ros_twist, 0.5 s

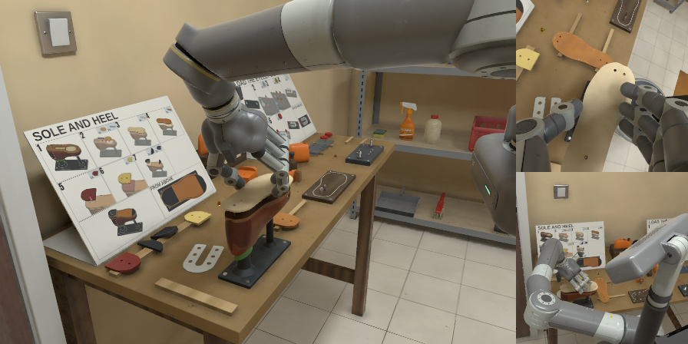R 548 31 178, -13 -51 -85, -98 -8 20, 51, tips 0 -40 176, 30 34 177, 0 34 178, -30 39 178. Base. Camera 327 727 471, 28 -89 -36, -96 -29 -2

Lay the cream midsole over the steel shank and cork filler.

twist: {linear: {x: 0.001, y: 0.000, z: -0.031}, angular: {x: 0.00, y: 0.00, z: 0.00}}
gripper: {position: 0.036}
thumb: {thumb_x: 0.000, thumb_y: 0.000, thumb_z: 0.000}
index: {index_x: 0.000, index_y: 0.000, index_z: 0.000}
middle: {middle_x: 0.000, middle_y: 0.000, middle_z: 0.000}
ring: {ring_x: 0.000, ring_y: 0.000, ring_z: 0.000}
cmd_vel: {linear: {x: 0.000, y: 0.000}, angular: {z: 0.000}}
